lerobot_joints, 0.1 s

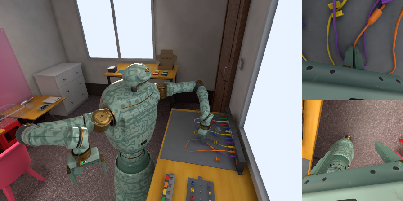R joints 71 110 -37 132 -109 123 -173, 298 -427 259, 0 1 -100, -36 -93 -1, 110. L joints 99 67 -109 117 102 -83 80, 431 323 12, 0 0 -100, 6 -100 0, 3. Torso joints 230. Base. Camera 825 -556 860, -63 61 -48, 71 70 -5
{"right_j1.pos": 70.7, "right_j2.pos": 109.6, "right_j3.pos": -37.1, "right_j4.pos": 131.8, "right_j5.pos": -109.5, "right_j6.pos": 123.1, "right_j7.pos": -172.7, "right_grip.pos": 100, "left_j1.pos": 98.9, "left_j2.pos": 67.3, "left_j3.pos": -109.5, "left_j4.pos": 117.1, "left_j5.pos": 101.8, "left_j6.pos": -83.4, "left_j7.pos": 79.7, "left_grip.pos": 2, "t1.pos": 230.0, "forward.pos": 0.0, "left.pos": 0.0, "turn_left.pos": 0.0}

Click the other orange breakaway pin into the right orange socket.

{"right_j1.pos": 70.8, "right_j2.pos": 109.7, "right_j3.pos": -37.2, "right_j4.pos": 131.8, "right_j5.pos": -109.4, "right_j6.pos": 123.0, "right_j7.pos": -172.7, "right_grip.pos": 100, "left_j1.pos": 100.7, "left_j2.pos": 68.4, "left_j3.pos": -108.9, "left_j4.pos": 118.9, "left_j5.pos": 104.0, "left_j6.pos": -85.9, "left_j7.pos": 79.8, "left_grip.pos": 0, "t1.pos": 230.0, "forward.pos": 0.1, "left.pos": 0.0, "turn_left.pos": 0.0}
